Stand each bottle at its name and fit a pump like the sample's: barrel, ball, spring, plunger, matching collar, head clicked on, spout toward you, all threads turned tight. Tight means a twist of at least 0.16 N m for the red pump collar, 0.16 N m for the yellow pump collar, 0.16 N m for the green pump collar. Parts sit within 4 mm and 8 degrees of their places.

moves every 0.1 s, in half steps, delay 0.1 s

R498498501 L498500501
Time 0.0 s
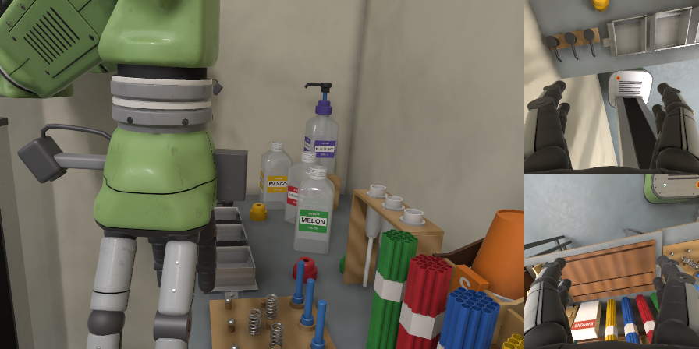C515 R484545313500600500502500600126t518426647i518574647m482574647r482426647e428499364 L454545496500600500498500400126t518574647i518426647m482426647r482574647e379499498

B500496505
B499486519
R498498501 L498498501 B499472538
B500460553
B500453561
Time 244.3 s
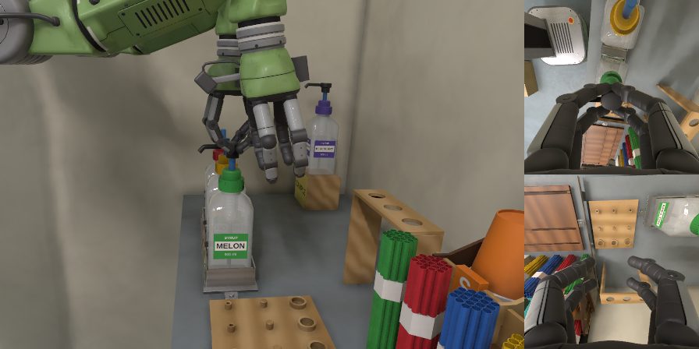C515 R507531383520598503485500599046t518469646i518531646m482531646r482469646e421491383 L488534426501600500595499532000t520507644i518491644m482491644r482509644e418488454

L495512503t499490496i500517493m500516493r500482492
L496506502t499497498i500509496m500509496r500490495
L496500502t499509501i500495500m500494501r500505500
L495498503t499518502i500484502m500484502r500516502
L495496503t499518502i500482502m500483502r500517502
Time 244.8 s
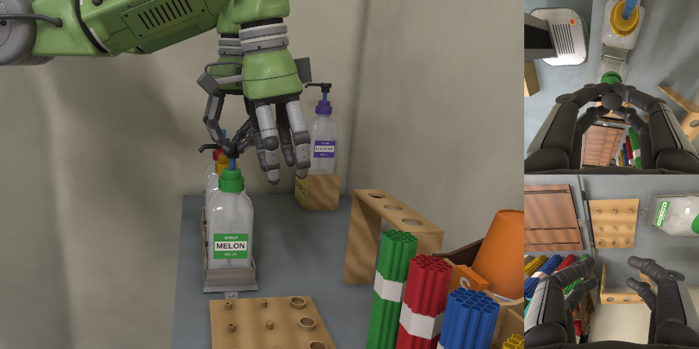C515 R508531382520598503485500599046t518469646i518531646m482531646r482469646e421491383 L488534426500600500595500531006t519511644i518489644m482489644r482511644e418487454

Lt499513502i500483503m500483503r500515502
Lt500504500i500492501m500491501r500506500
Li500499500m500498500r500501500
L498498501499502498500t500499500m500502500
L498498501499512498500i500502500
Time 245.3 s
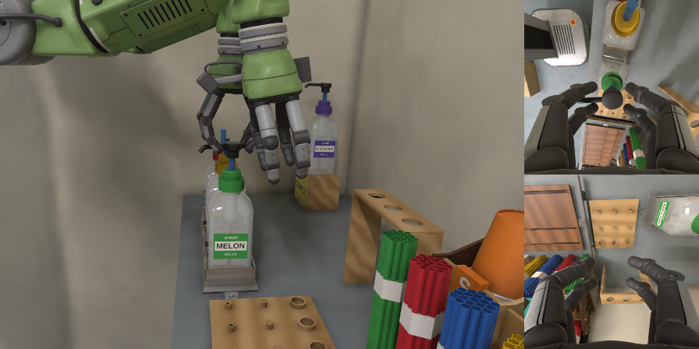C515 R507531382520598503485500599046t518469646i518531646m482531646r482469646e420491383 L488533427500600500595500531038t519526646i518472647m482472646r482527646e418487455

L496498502500522500500
L496500502500526500500
L496500502500528500500
L496498500500528500500
L497498499500528500500
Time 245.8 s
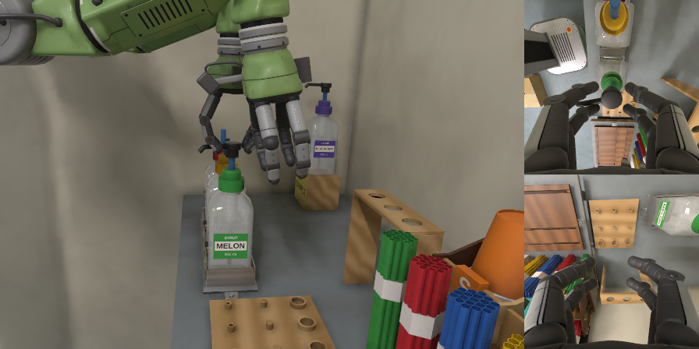C515 R507531382520598503485500599046t518469646i518531646m482531646r482469646e420491383 L488533427500600500599500511036t519526647i518474647m482474647r482526646e417486455

L498500501500528500500
L496496502500526500500
L496480502
L497460504499502498500t500497500i500503500m500503500r500498500
L502446517499484498500t500498499i500504499m500504499r500497499
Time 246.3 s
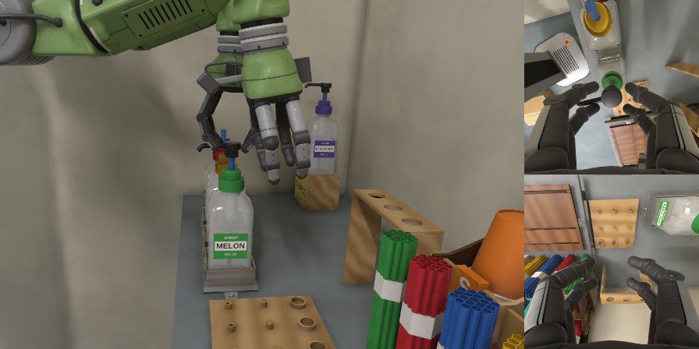C515 R507531382520598503485500599046t518469646i518531646m482531646r482469646e420491383 L488530426500600500600500492036t519526647i518474647m482474647r482526646e417483455

L504442536500468500500t500493498i500511497m500511497r500490497
L508448563501452502500t500499500i500501500m500501500r500500501
Re502502499 L511458586501440502500t500495499i500507498m500507498r500494499e506472535
Re502504499 L510478602500430500500t500501501i500497501m500497501r500502501e500482542
L509494609500424500500i500498501r500501501
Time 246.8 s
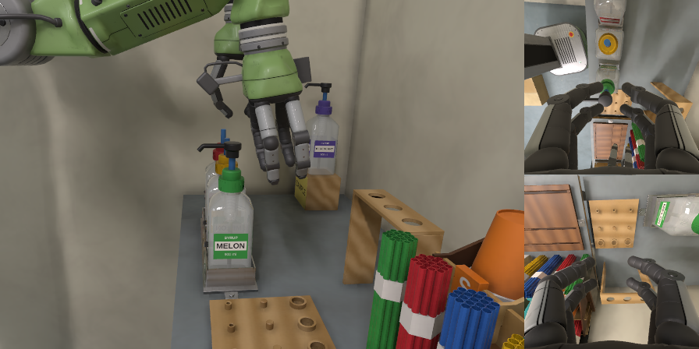C515 R508531382520598503485500599046t518469646i518531646m482531646r482469646e420491383 L490518441500600500595500531023t519520645i518482645m482482645r482520646e418477462

L504516614501414502500m500496502e500514545
L502528613502408499500i500498501m500498501e498524546
Re500496500 L497542613502400499500
L493552608502396499500
L489562605501392502500
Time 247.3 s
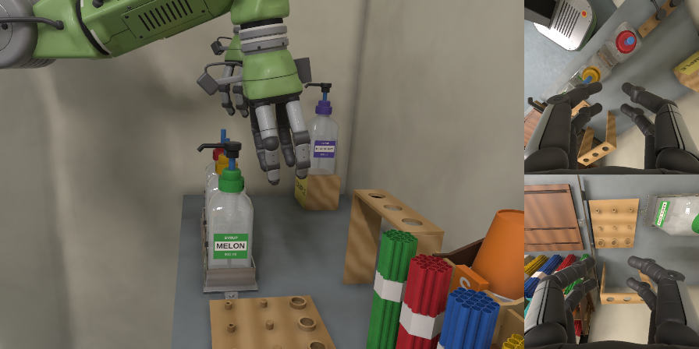C515 R507531383520598503485500599046t518469646i518531646m482531646r482469646e420491383 L491525471500600500540500592028t519522646i518478647m482478647r482522647e417486474

L487568602500392500500
L486574598502392499500
L480580596502390499500
L478582591502392499500
Re503498501 L476586587502394499500e482540531
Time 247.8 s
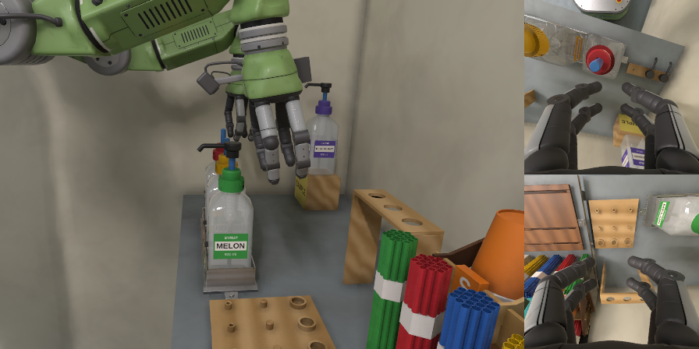C515 R507531383520598503485500599046t518469646i518531646m482531646r482469646e420491383 L488544498500600500444500583028t519522646i518478647m482478647r482522647e414501484

L474590584500398500500
L472592580500404500500
L471594578502412499500
L472592574504422498500
L476576561501440497500
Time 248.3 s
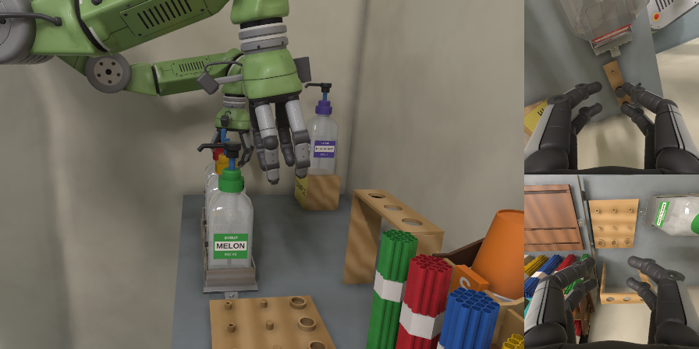C515 R507531383520598503485500599046t518469646i518531646m482531646r482469646e420490383 L481569520499600499401499510028t519522646i518478647m482478647r482522647e410509492

L481558543501458497500
L488532521502478499500
hold
hold
L499498498
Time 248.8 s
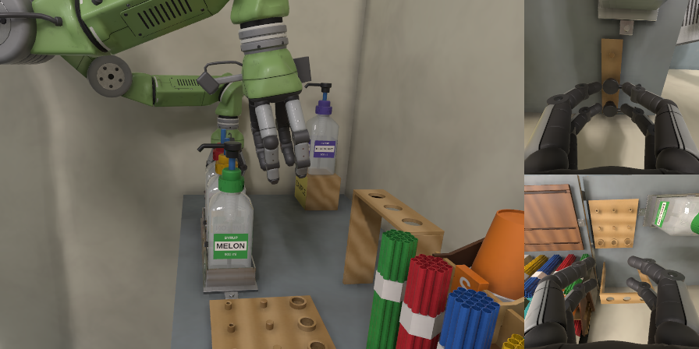C515 R507531383520598503485500599046t518469646i518531646m482531646r482469646e420490383 L478580528499600500401499483028t519522646i518478647m482478647r482522647e409510494

L499502498
L499520498
L499540498501502497500t500498500i500503500m500503500r500497500
L500548500t500492500i500508500m500508500r500491500
L497546499t500496500i500503499m500503499r500497499
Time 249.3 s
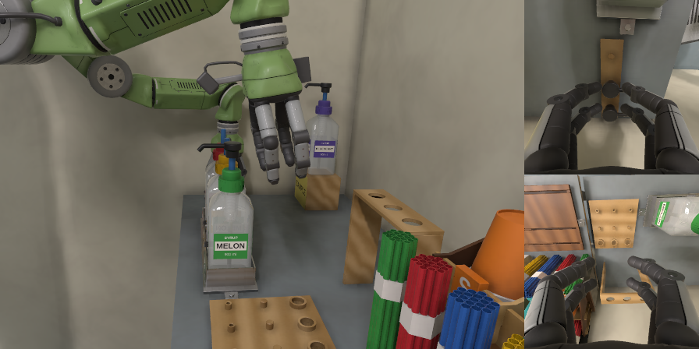C515 R507531383520598503485500599046t518469646i518531646m482531646r482469646e420490383 L478586527500600500401500484025t519521646i518479647m482479647r482521647e409510495

L497528499500500500500t500495498i500508497m500508497r500492497
Lt500499500i500502500m500502500r500497500
Lt500497501i500503501m500503501r500497501
Lr500498501
Lt500496500i500503500m500504500r500497500
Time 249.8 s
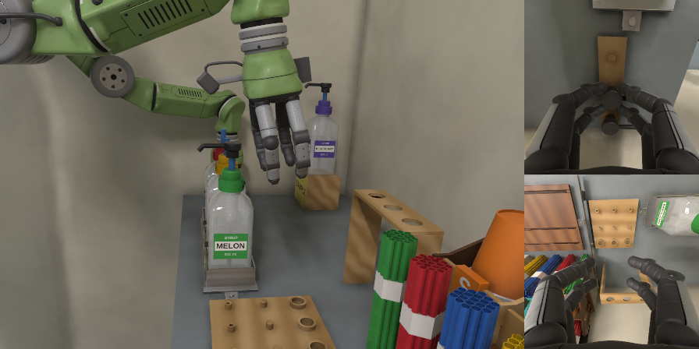C515 R507531383520598503485500599046t518469646i518531646m482531646r482469646e420490383 L478591527500600500401500485013t519514647i518486646m482486646r482514647e410510495

Lt500496498i500507497m500507497r500492497
Lt500491495i500515493m500515493r500484493
Lt500487493i500520490m500520490r500479490
Lt500487494i500520491m500519491r500480490
Lr500481491
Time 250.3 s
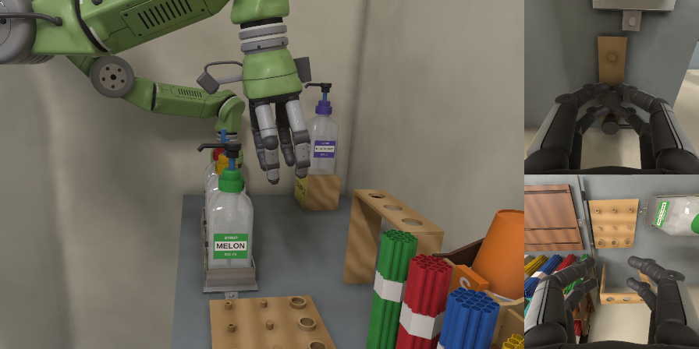C515 R507531383520598503485500599046t518469646i518531646m482531646r482469646e420490383 L478591527500600500401500485003t519510645i518491644m482491644r482509645e410510495

L498496501
L498480501
L499460498t499489495
L498432492
L502408486
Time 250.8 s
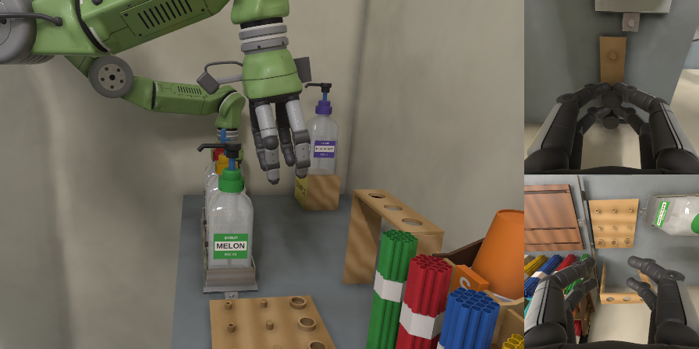C515 R507531383520598503485500599046t518469646i518531646m482531646r482469646e420490383 L478585527500600500401500485002t519509645i518491645m482492644r482509645e408510494

L503396474
L508390463
L510392448
L515394439
L515400430499496503500
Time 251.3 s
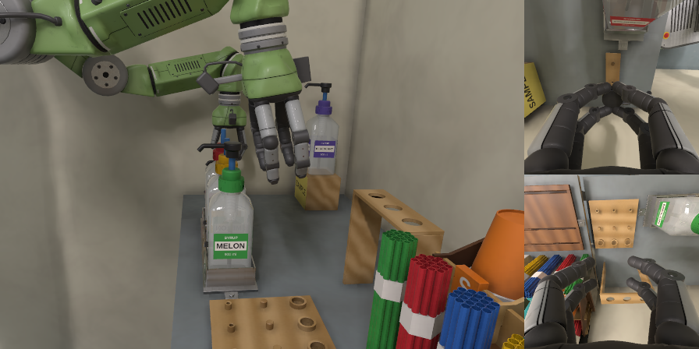C515 R507531383520598503485500599046t518469646i518531646m482531646r482469646e420490383 L480558518501600501401501485000t520508644i518492645m482495643r482507644e409507490

L516404423499492503500
L519410415498490501500
L519418411498490501500
L514428406498490501500
L511438399500490500500
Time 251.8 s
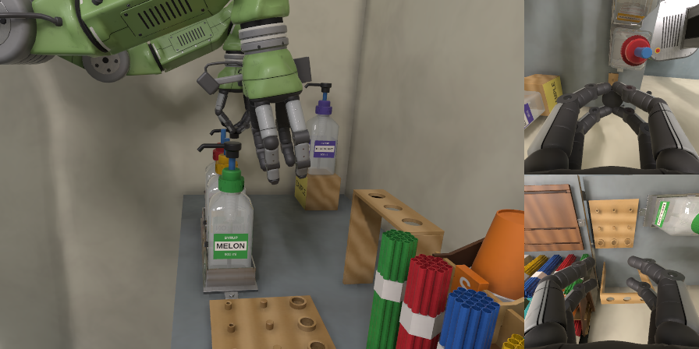C515 R507531383520598503485500599046t518469646i518531646m482531646r482469646e420490383 L485534497501600500403501477000t520508644i518492645m482495643r482507644e414497482

L504456394500490500500
L495470389498490501500
L487486386498494501500
L483496388498496501500
L483502406
